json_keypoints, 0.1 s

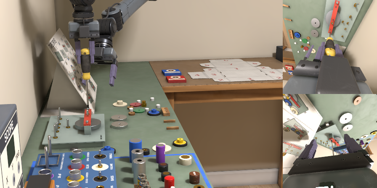R 303 202 127, 16 52 -84, -95 30 1, 90. L 338 309 230, 0 -1 -100, 100 6 0, 32. Base. Camera 267 1793 526, -7 -96 -27, -100 8 -2
{"right": {"points": [284.1, 139.0, 227.6, 355.5, 185.4, 126.6, 250.3, 218.3, 127.5]}, "left": {"points": [338.0, 309.9, 350.2, 363.8, 310.5, 230.2, 312.1, 307.3, 230.2]}, "base": [0.0, 0.0, 0.000]}

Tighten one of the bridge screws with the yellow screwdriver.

{"right": {"points": [283.7, 139.2, 227.6, 355.2, 185.6, 126.6, 250.0, 218.4, 127.5]}, "left": {"points": [337.8, 309.9, 353.0, 347.5, 312.6, 233.0, 328.5, 305.1, 233.0]}, "base": [-0.1, 0.0, 0.000]}
